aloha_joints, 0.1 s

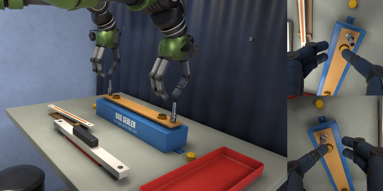R joints -10 4 89 -14 -59 -155, 540 -158 161, -5 1 -100, -98 19 5, 23, tips 0 -21 145, 12 19 147, -12 20 147. L joints -14 5 88 -16 -60 -153, 540 132 161, -6 -1 -100, 98 17 -6, 22, tips 0 20 145, 12 -19 147, -12 -19 147. Torso joints 835. Base. Camera 83 -554 313, 66 71 -26, 74 -67 7
[-0.240, 0.085, 1.544, -0.278, -1.044, -2.666, 0.18, 0.000, 0.020, 0.145, 0.012, -0.019, 0.147, -0.012, -0.019, 0.147, -0.180, 0.069, 1.562, -0.251, -1.032, -2.710, 0.18, 0.000, -0.021, 0.145, 0.012, 0.019, 0.147, -0.012, 0.020, 0.147, 0.835, 0.000, 0.000, 0.000]

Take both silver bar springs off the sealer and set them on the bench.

[-0.201, 0.163, 1.355, -0.300, -0.929, -2.637, 0.20, 0.000, 0.021, 0.145, 0.012, -0.021, 0.147, -0.012, -0.021, 0.147, -0.172, 0.153, 1.362, -0.288, -0.918, -2.655, 0.20, 0.000, -0.021, 0.146, 0.012, 0.020, 0.147, -0.012, 0.020, 0.147, 0.835, 0.000, 0.000, 0.000]
